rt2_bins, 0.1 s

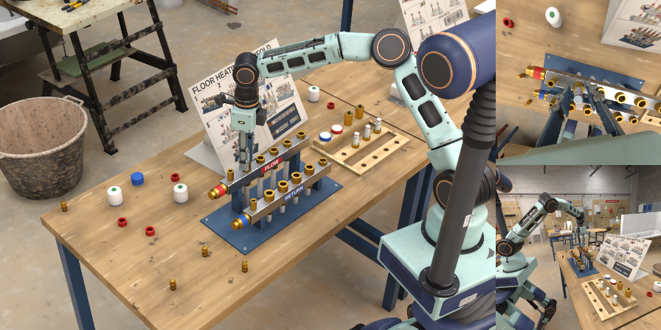R 495 328 176, 0 1 -100, 73 -68 -1, 34. Base. Camera -743 958 1253, 70 -36 -62, -46 -89 0

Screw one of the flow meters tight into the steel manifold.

0 128 128 128 128 128 173 194 128 128 128
